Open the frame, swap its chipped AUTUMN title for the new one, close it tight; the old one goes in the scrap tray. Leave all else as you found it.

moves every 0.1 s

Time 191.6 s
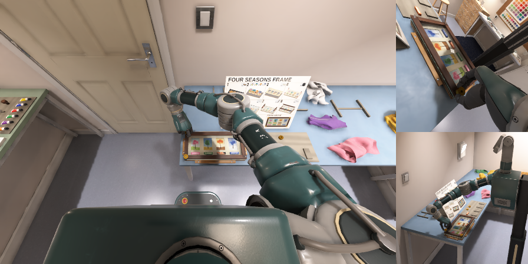C562 R483662340500600500550500413016t515532624i524562625m506564625r489543556l478541551e526583315 E500562

R499494499500501500500m500493497
R499492500500506500500
R500495501500516500500
R500498502500525500500
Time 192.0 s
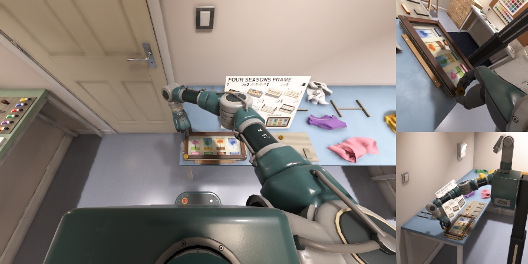C562 R483659341500600500535500406016t515532624i524562625m506564625r489543556l478541551e528583315 E500562

R500499504500532500500
R500499505500536500500
R500499504500538500500e524504500
R499500504500538501500e529504499
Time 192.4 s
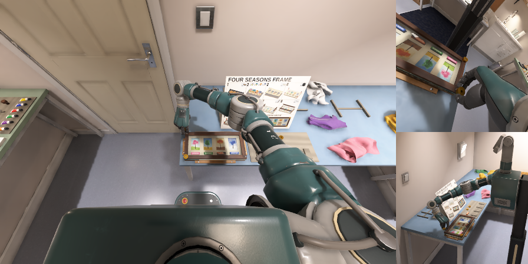C562 R483659343501600499481500402016t515532624i524562625m506564625r489543556l478541551e536585315 E500562

R499499505501538501500
R499499504501538500500
R498499504500538500500
R498500504500538501500
